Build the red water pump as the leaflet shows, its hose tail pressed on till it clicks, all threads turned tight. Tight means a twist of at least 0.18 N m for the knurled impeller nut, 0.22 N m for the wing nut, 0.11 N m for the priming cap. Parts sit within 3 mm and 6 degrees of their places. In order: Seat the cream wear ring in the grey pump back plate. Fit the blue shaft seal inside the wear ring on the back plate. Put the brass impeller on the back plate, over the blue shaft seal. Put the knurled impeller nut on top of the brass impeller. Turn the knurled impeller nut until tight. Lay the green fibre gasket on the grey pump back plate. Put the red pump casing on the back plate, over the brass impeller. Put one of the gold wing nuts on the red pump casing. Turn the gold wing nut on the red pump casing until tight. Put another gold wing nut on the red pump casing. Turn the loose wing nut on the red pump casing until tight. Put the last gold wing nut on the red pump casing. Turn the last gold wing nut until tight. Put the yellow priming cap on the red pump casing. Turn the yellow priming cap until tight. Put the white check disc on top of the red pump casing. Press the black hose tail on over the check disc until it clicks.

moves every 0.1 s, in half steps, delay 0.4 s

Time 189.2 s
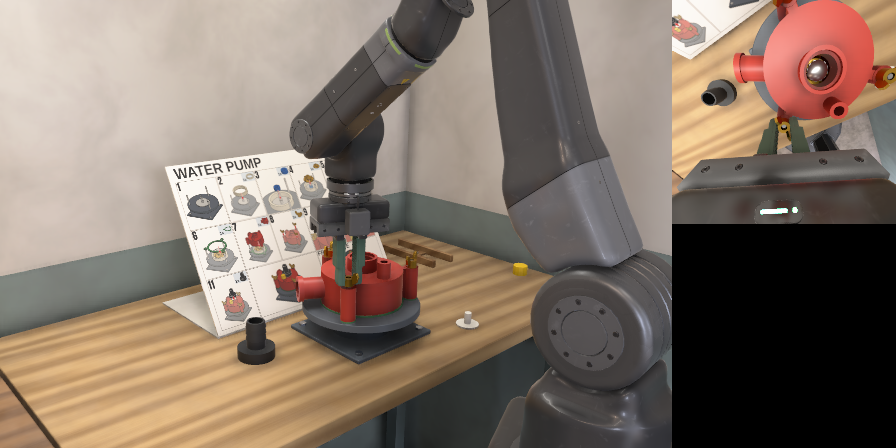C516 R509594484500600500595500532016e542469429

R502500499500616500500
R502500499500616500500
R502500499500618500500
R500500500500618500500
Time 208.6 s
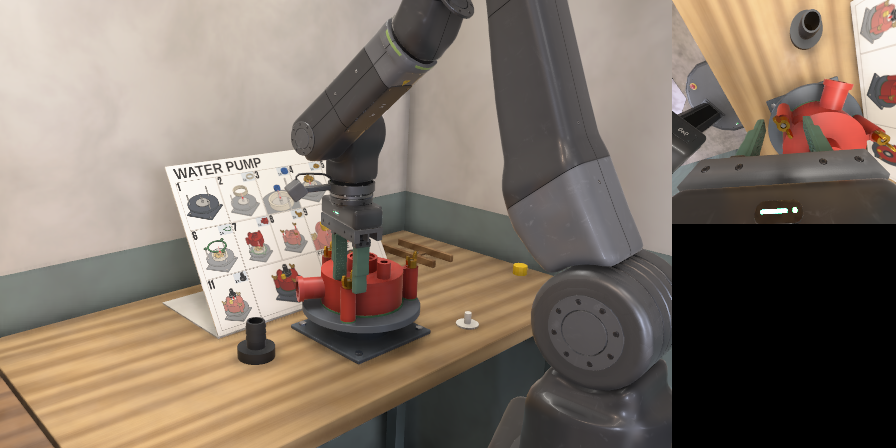C516 R509595484500600500455500589053e542469429

R535452532511468502500
R562460564523442501500
R580474585537424496500
R586484594547416491500
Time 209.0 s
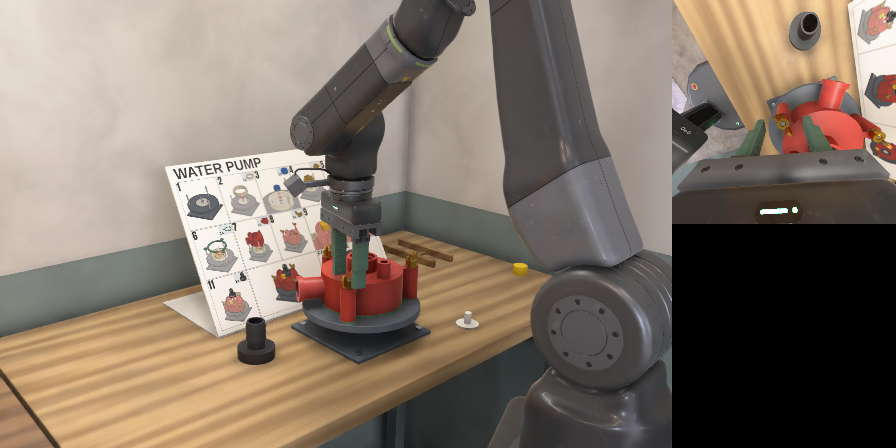C516 R509592484500600500455500589053e543468428

R590490596549410480500
R592494594546408468500
R591498590534408454500
R590500586519410444500
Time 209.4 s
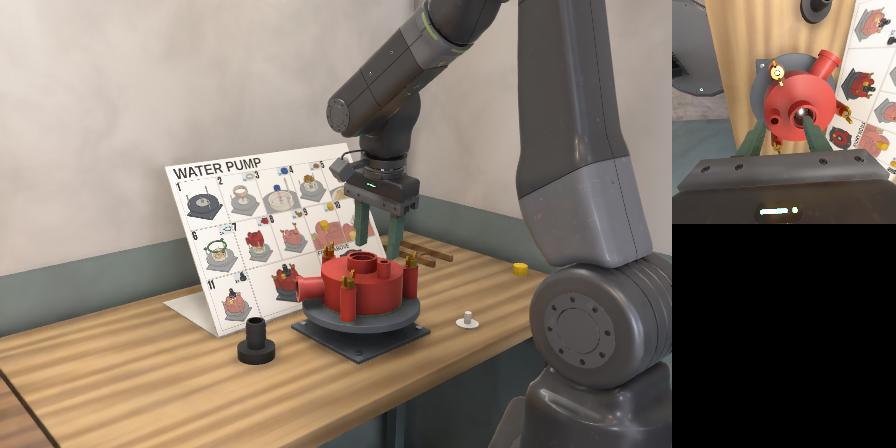C516 R523585499497598519421486560053e551465425

R588500582509412440500
R586498579502412440500
R583500576497414441500
R582500574494416443500
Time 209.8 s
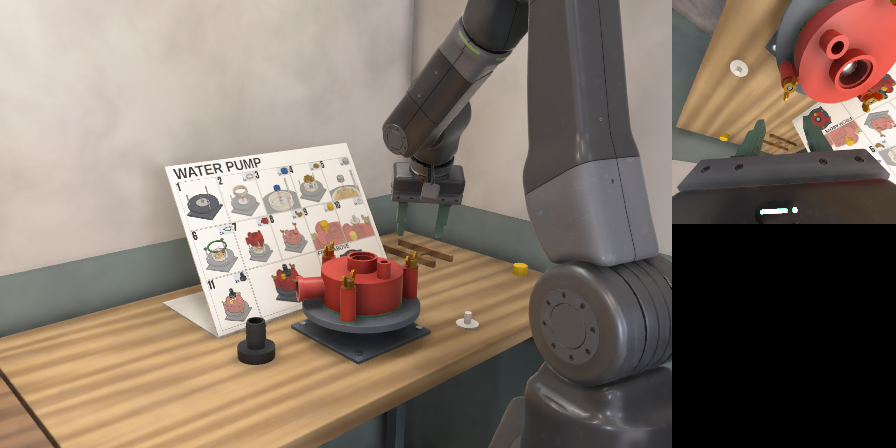C516 R542584518499590543400502494053e557465429

R582500574491416445500
R582500574489418446500
R581502573487418448500
R580504571484418450500
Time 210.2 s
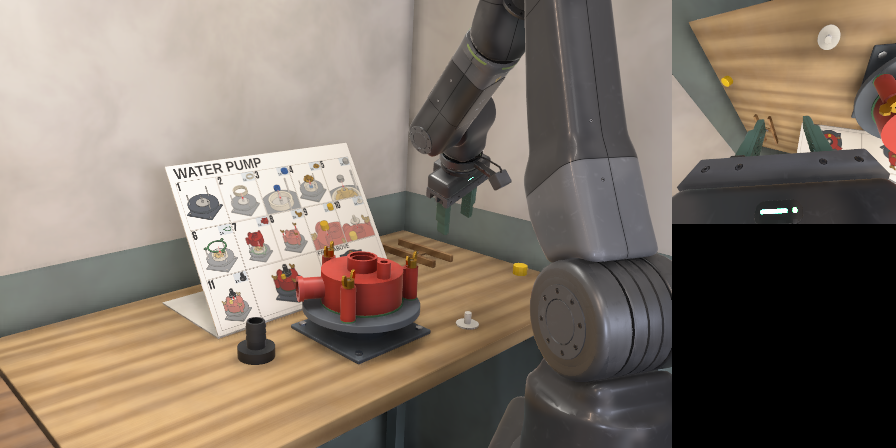C516 R560584535508589546433539437053e559469440

R581512573482418451500
R581524573481418452500
R577544570482420454500
R571562565484422457500
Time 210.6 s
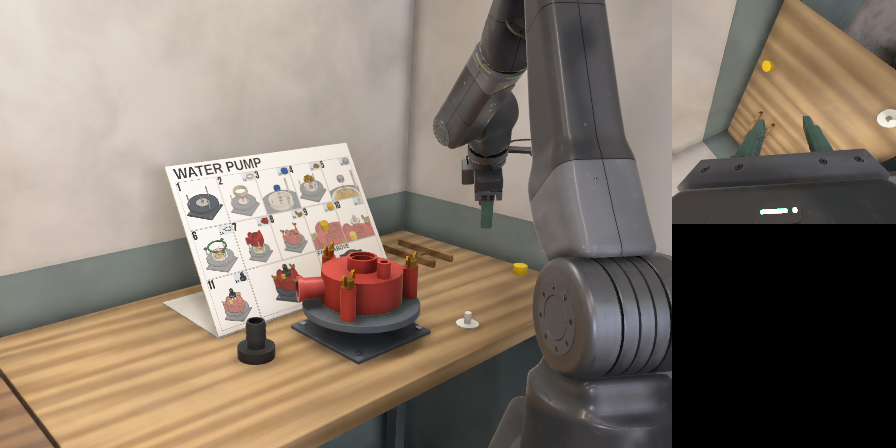C516 R577584551514588544499545411053e564474452

R555578549489428461500
R535584532495438465500
R516570516497456475500
R503548505498472484500
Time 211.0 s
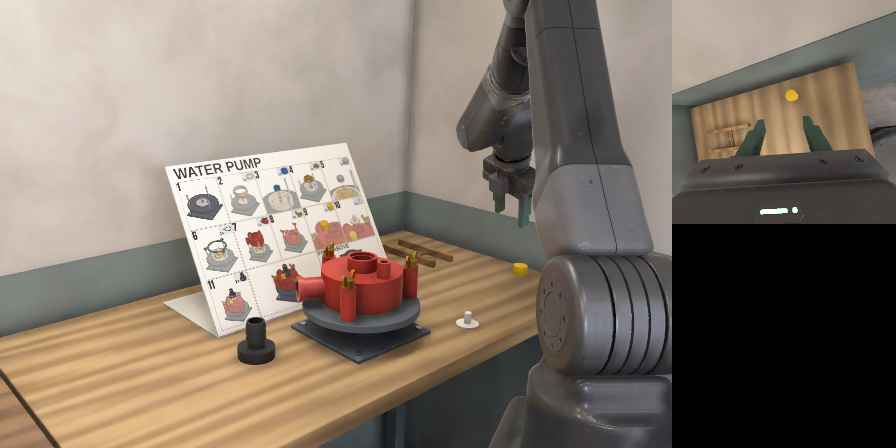C516 R594592567519589542562522425053e569484467

R500522500500486493500
R498506497500496497500
hold
hold
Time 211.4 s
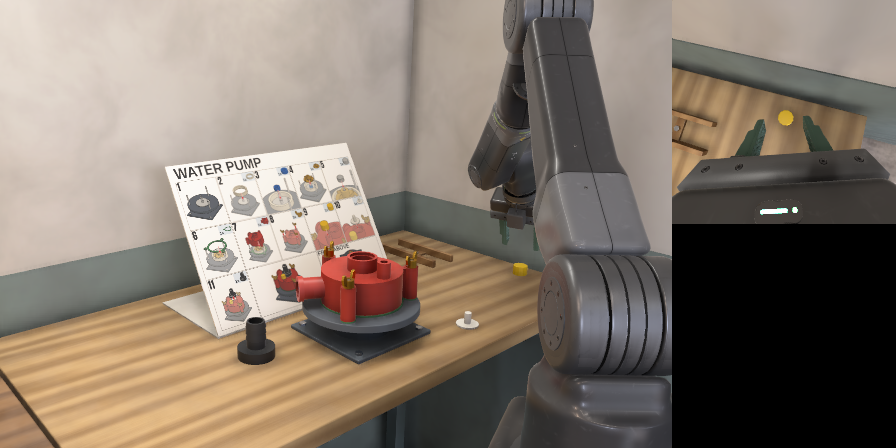C516 R601608574521587545589502455053e573495479

hold
hold
hold
R500498497
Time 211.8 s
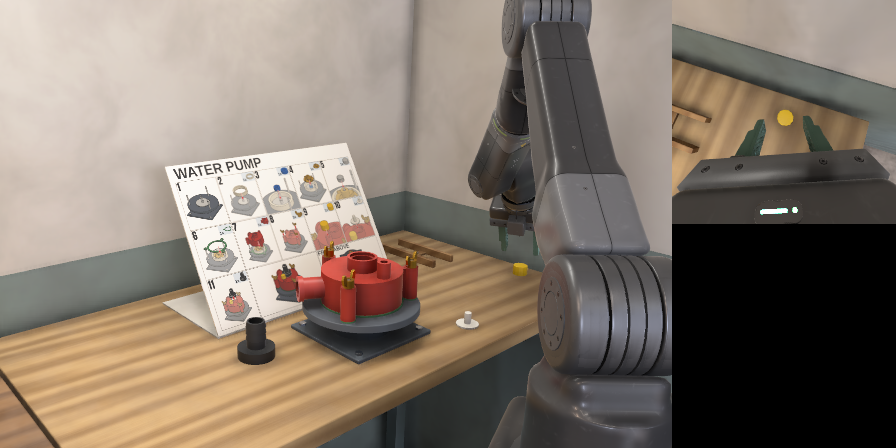C516 R601610573521586546591500458053e573497480

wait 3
R508518511
R516540526
R514548520
R505540507
R500526500
R499516498
hold
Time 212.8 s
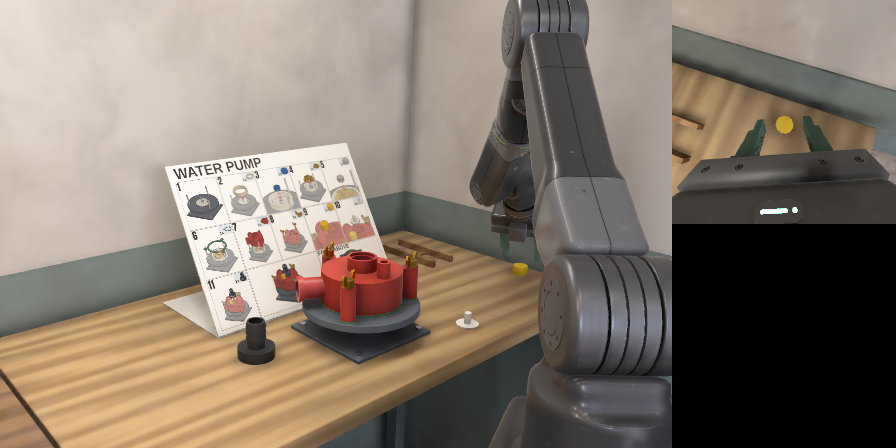C516 R603615577521587545591500458053e574501484

hold
hold
R500498497500500500460
R500498497500500500460
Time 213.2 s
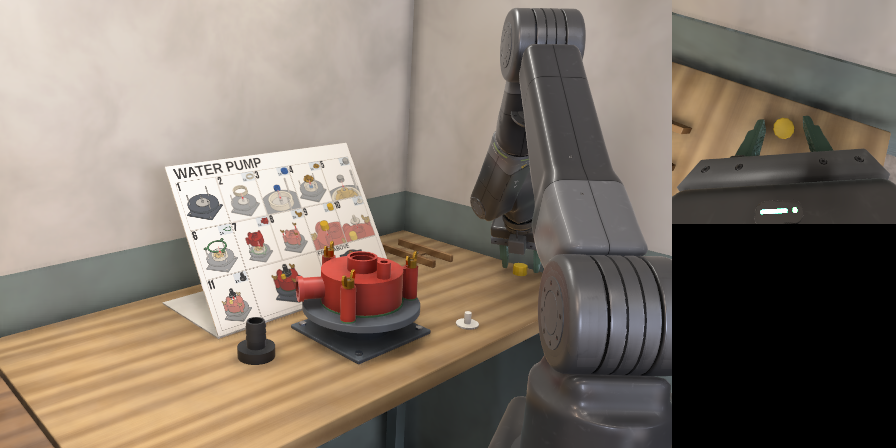C516 R603621577521586546591500458053e575505487

R500498497500500500460
hold
R499498498500500500463
hold
R499492498
R500480497
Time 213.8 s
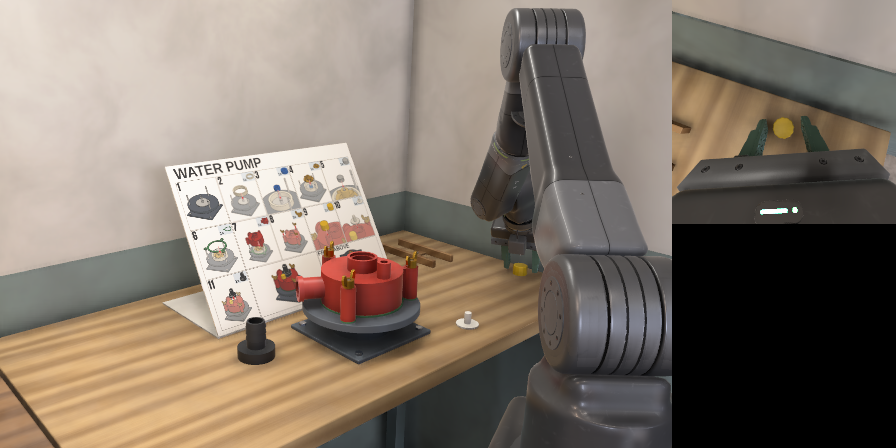C516 R603621577521586546591500458036e575505487

R499454498500498500500
R498424497500496500500
R493400493500492500500
R486390483500490500500
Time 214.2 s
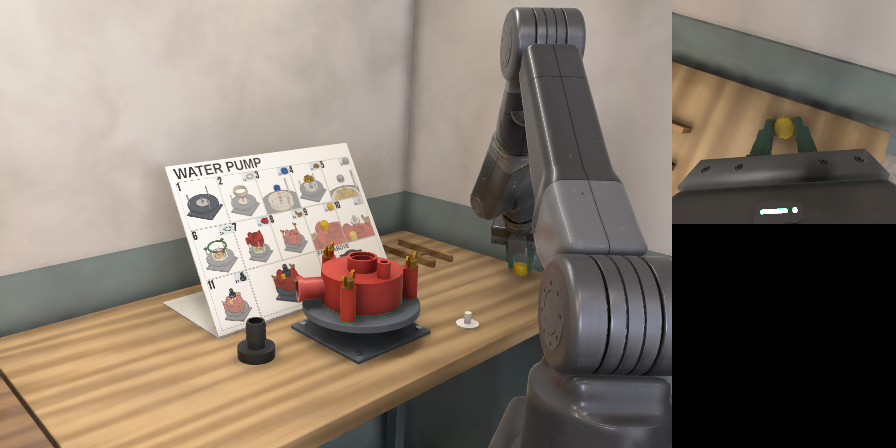C516 R603620577521587545591500458028e575505487

R473392472500490500500
R460400457500490500500
R445418443500490500500
R434436431500488500500
